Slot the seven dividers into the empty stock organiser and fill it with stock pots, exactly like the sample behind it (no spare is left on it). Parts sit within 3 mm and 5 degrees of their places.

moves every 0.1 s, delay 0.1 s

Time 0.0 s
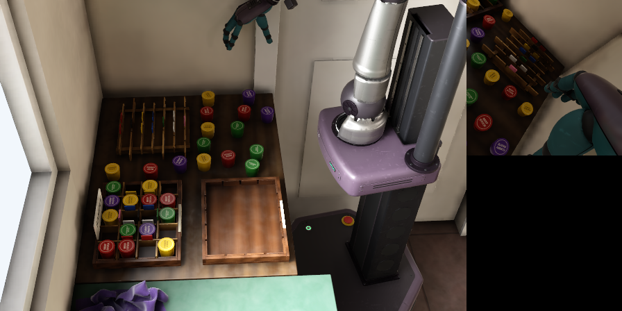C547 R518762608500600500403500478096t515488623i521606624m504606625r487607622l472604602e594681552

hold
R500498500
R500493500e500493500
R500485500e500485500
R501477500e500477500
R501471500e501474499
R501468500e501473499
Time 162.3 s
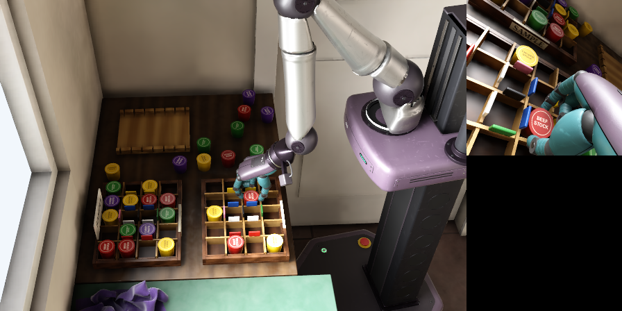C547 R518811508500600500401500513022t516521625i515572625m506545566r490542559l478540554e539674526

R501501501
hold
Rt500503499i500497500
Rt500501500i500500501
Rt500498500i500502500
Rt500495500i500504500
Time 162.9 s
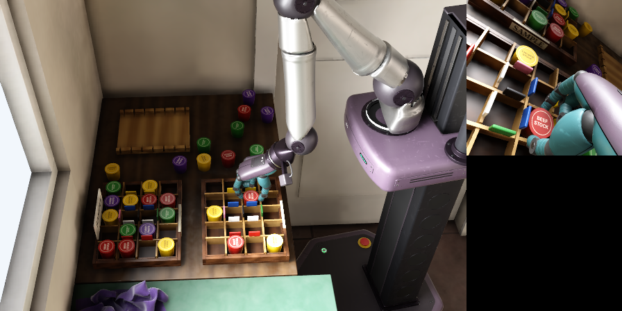C547 R518811508500600500401500513023t516521625i515573625m506545566r490542559l478540554e539674526

hold
Ri500503500
Rt500496500i500502500
hold
R501495500t500499500
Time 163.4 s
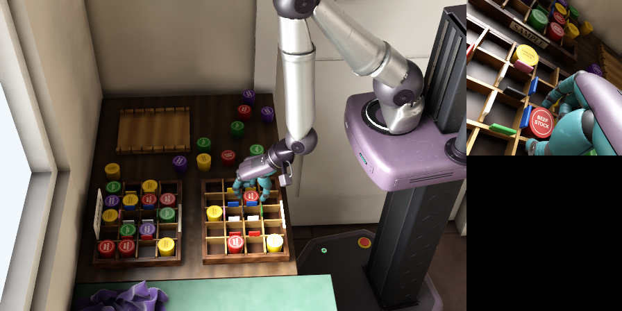C547 R518812508500600500401500513030t516516624i515577625m506545566r490542559l478540554e539674526

R501488500
R498480502i500499500m500499503r500500502l500500502
R492476504i500499500m500499505r500500503l501498503
R480479511i500501500m500500506r500500504l501498503
R464487519i500501500m500500505l501499503
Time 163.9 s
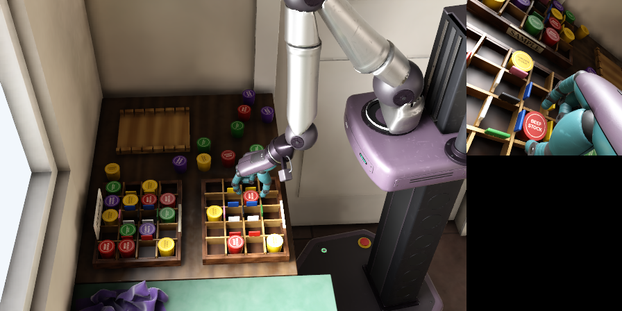C547 R517805509500600500401500513030t516515624i515577625m506543570r490542561l479539556e547667527

R451494530r500500502l500500502e502498523
R445498539m500500502r500500502e496504528
R448499548l500500501e495506533
R455499555r500499501l500500501e496507538
R468499562r500499501l500500501
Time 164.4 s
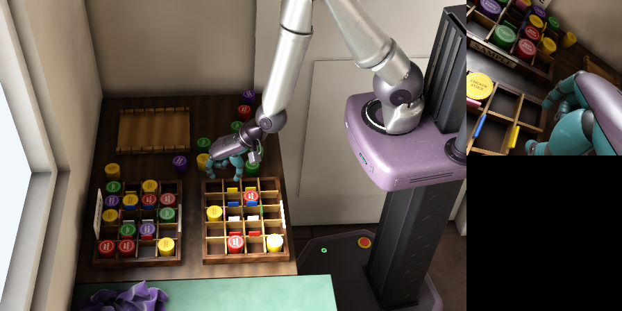C547 R497804523501600500401501513031t516515624i515578625m506544574r490541565l479539558e546668538

R482499568
R497499571r500499501
R511499571
R523500569
R532500566
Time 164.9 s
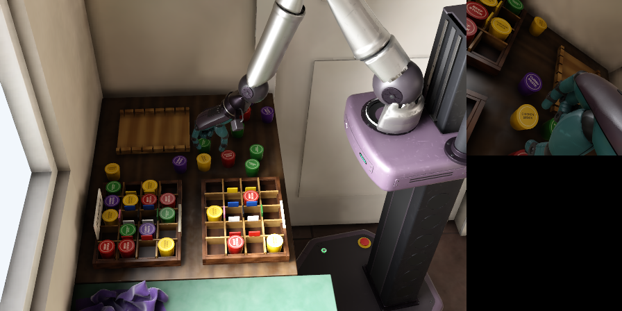C547 R492803551500600500401500513031t516515624i515578625m506544574r490540566l478539559e553670562

R538503561
R541508556
R536512546
R526515531
R515512517
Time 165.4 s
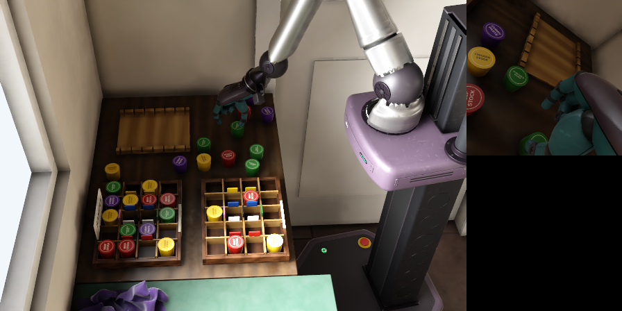C547 R507806575500600500401500513031t516515624i515578625m506544574r490540566l478539559e569674583

R507508506
hold
hold
hold
R501499500
hold
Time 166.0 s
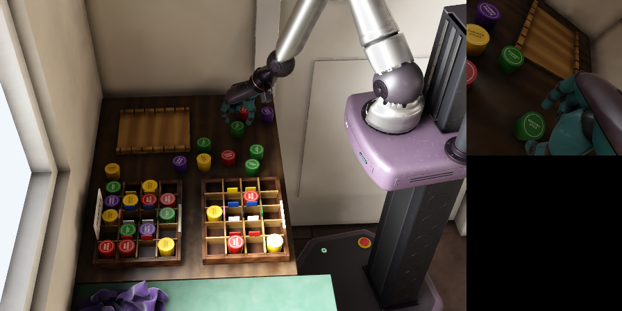C547 R510809578500600500401500513031t516515624i515578625m506544574r490540566l478539559e570676586

R501501500500501500500
R500506499
R500510498
R500511498
R501510499
R501507500
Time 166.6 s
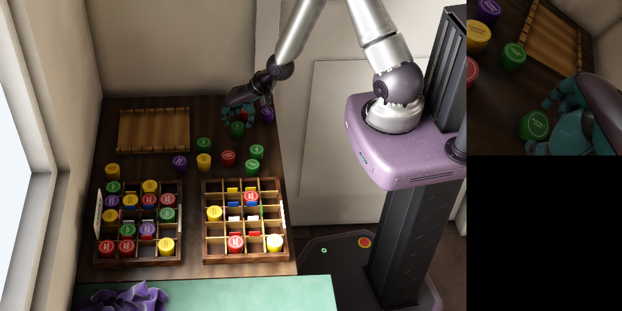C547 R510813578500600499401500514031t516515624i515578625m506544574r490540566l478539559e567678587

hold
hold
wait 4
R501499498
hold
hold
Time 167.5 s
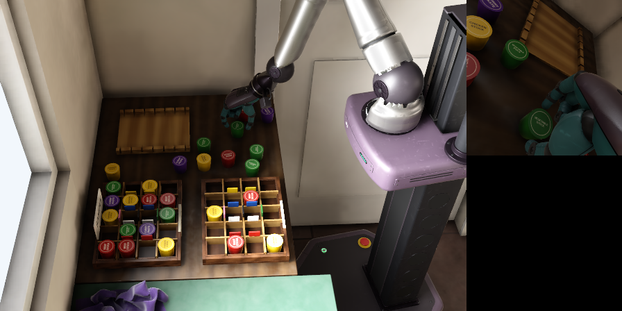C547 R510814577500600500401500514031t516515624i515578625m506544574r490540566l478539559e566679587

hold
hold
Rt500505500i500496500
hold
Rt500505500i500496500
Rt500504500i500496500
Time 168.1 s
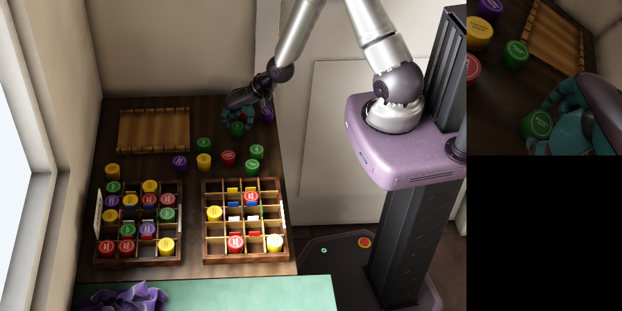C547 R510813577500600500401500514024t516520625i515574625m506544574r490540566l478539559e566679587

Rt499504500i500496500
Rt499500500i500501500
Rt500504499i500496499m500500499r500500499
Rm500500497r500500497l501501498
R501498499t501505499i501494499
R501496499m500500497r500500497l501500497
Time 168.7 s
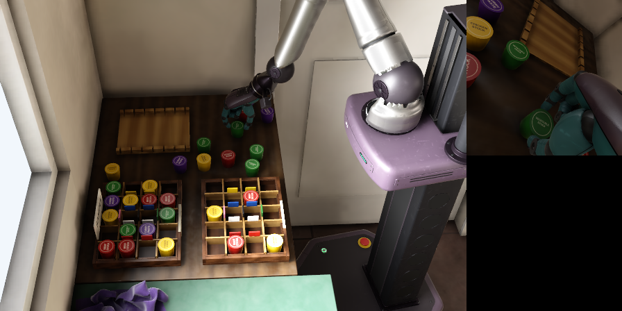C547 R510814577500600500401500514022t515521624i515573625m506544572r490540564l479539558e566679587

R501491499m500500497r500500497l500500498
R501485500t500505499m500500497l500500498
R501475500m500500497r500501498l500501498
R501465499
R499461492r499501499
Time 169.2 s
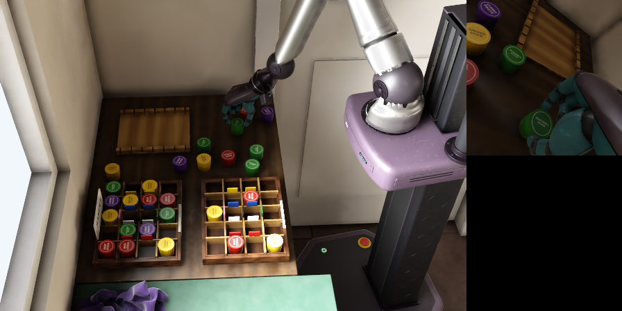C547 R510808577500600500401500514022t516521624i516572625m506544568r491540561l479540555e571673583

R496466483
R492477468500498500500m500500499r499501499l500500499
R489488453500497500500
R487495442500497500500e473490460
R488498434500496500500
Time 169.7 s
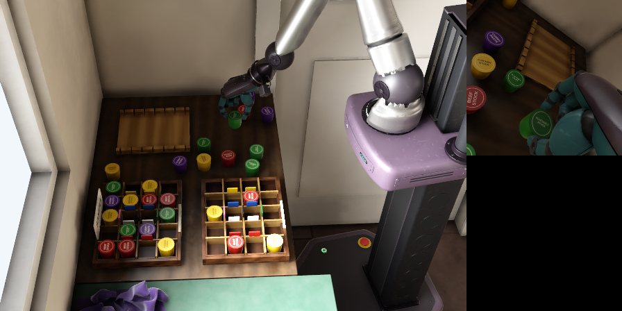C547 R507797566500600500401500512022t515521624i516572625m506544566r490541559l478540554e568664569

R489499432500496500500
R492499430500496500500
R494499429500496500500
R497499429500496500500
R500499429500496500500
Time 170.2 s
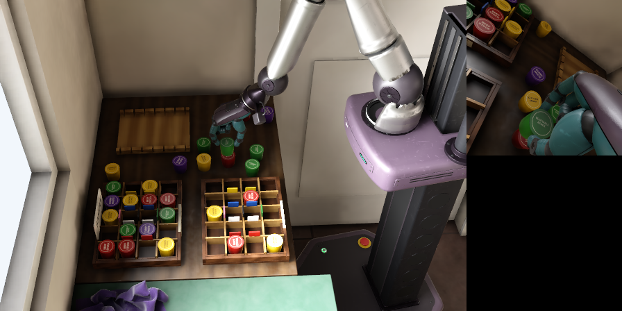C547 R502797537500600500400500506022t515521624i516572625m506544566r490541559l478540554e557662548

R502499430500496500500e488499450
R504499430500496500500
R506499430500496501500
R509499430500496500500t502505499i500495499
R511499431500496500500
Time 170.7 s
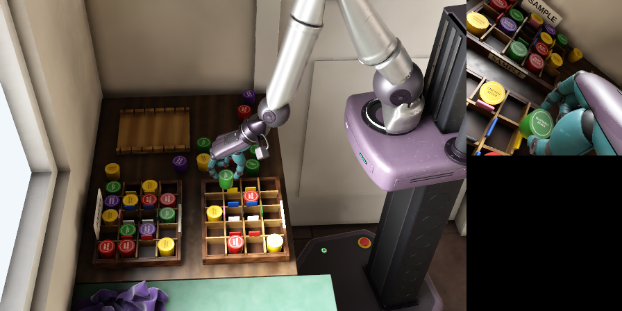C547 R503797507500600500400500501022t515521624i516572625m506544566r490541559l478540554e553662527

R512499438500496500500
R512500449e502504469
R509502463499498500500t499505500
R506505478
R503506490
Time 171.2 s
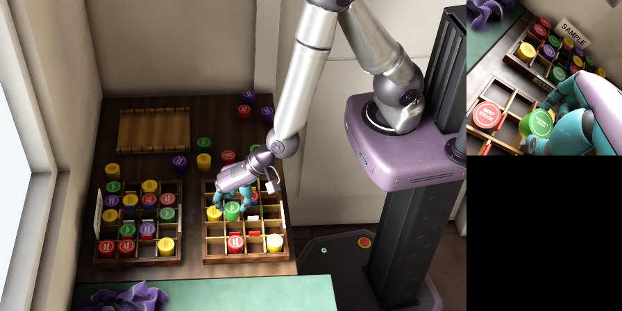C547 R507797484500600500400500496022t517521624i515572625m506544566r490541559l478540554e553664514

hold
R501502500
hold
hold
hold
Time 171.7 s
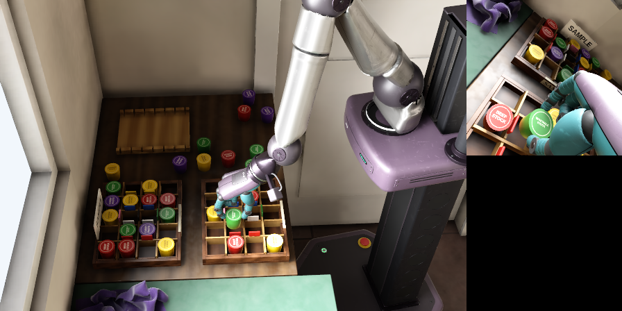C547 R507799483500600499400500496022t516521625i515572625m506544566r490541559l478540554e552665513

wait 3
R501499502
hold
hold
R500499502
hold
hold
R502506502
R503512502500499500500
R503520502
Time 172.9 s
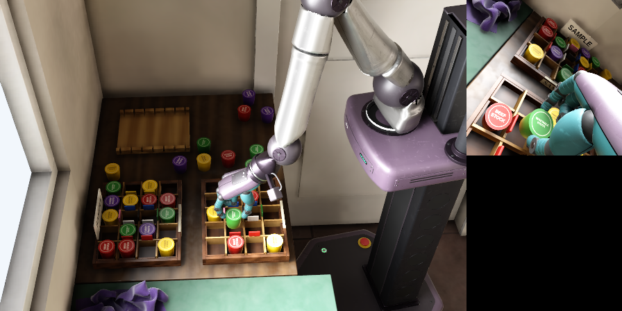C547 R507801483500600499400500496022t516521625i515572625m506544566r490541559l478540554e550666513

R501523502
R501522501
R501520501
R501515501
R501511501
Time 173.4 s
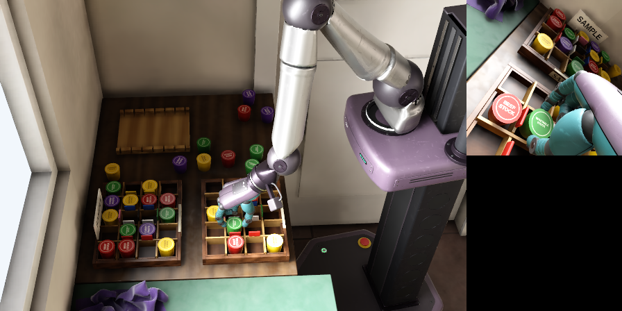C547 R507809484500600500400500495022t516521625i515572625m506544566r490541559l478540554e542673513

R501507501
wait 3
Rt500503499i500498500
Rt500499500i500500501
Rt500498500i500502500
Rt500496500i500504500
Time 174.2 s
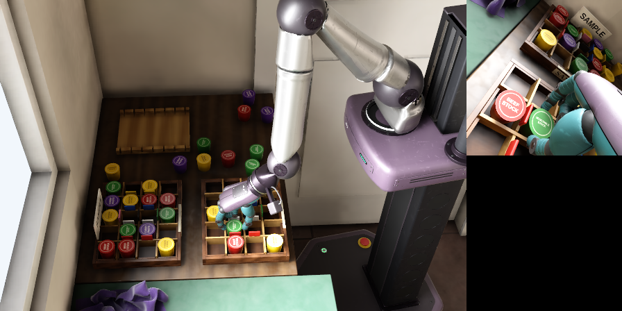C547 R507811484500600500400500495023t516521624i515573625m506544566r490541559l478540554e541675512

Rt500496500
Ri500502500
Rt500497500m500500502r500500502l500500501
Ri500501500m500500505r500498503l501499503
R501495501t499499500m500500506r501498503l501498503
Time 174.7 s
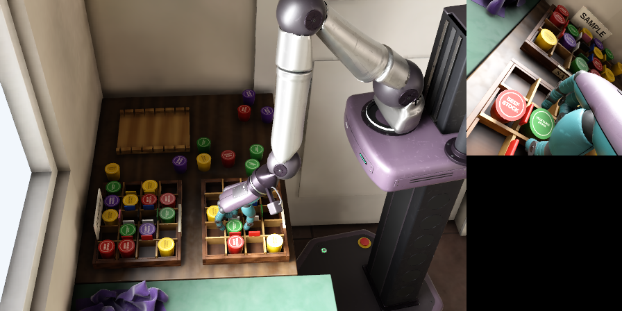C547 R507811484500600500400500495029t516516624i515576625m506544567r490541560l478540554e540675512

R501489501m500500505r500499503l501498503
R500482502m500500503r500500502l500500502
R499477504r500500502l500500502
R495479511500502500500m500500501r500500502
R488485520500505500500l500500501
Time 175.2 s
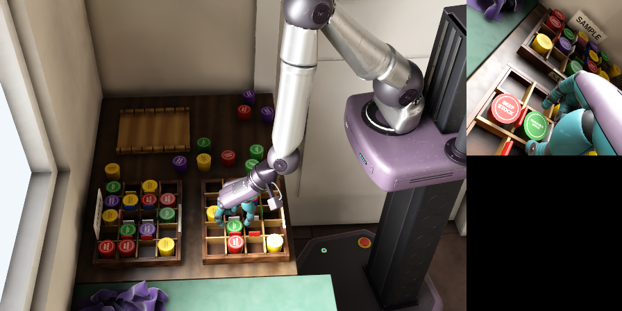C547 R507806484500600499400500495030t515515625i515577625m506544573r490540564l479538558e546669514

R480493532500508500500l500501501
R473497542500511500500
R468499550500513501500
R466499554500514501500e493503521
R464499557500515501500e493504521
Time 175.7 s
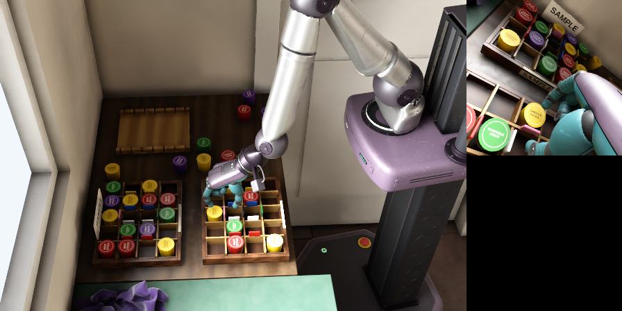C547 R497803499500600499400500509030t515515625i515577625m506544574r490540565l478539559e546668520

R465499557500515500500e493504518
R464499557500515500500e492505514
R465499556500514500500e491507510
R465499556501514500500e490509506
R465499555501514500500e490510502
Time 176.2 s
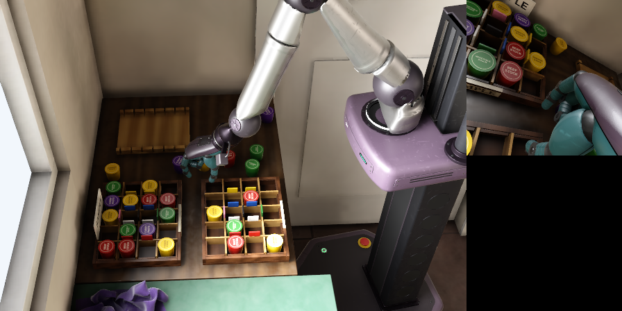C547 R482803523500600499405500530030t515515625i515577625m506544574r490540565l478539559e543671526

R468502550500513501500e487513500
R474508541500511501500e485516501
R481512530500508501500e484517503
R489514519e486515505
R495511510500503500500e490511505
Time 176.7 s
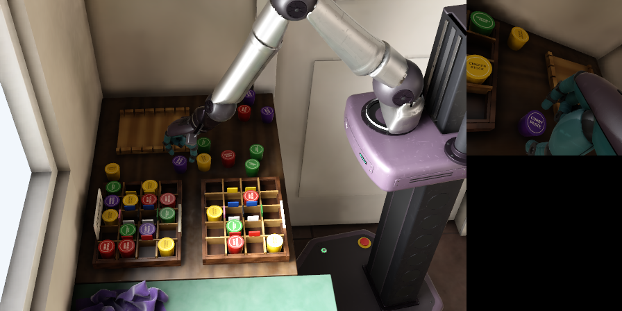C547 R470806541500600500411500545030t515515625i515577625m506544574r490540565l478539559e537677527

Re495506503
R500502501
hold
hold
hold
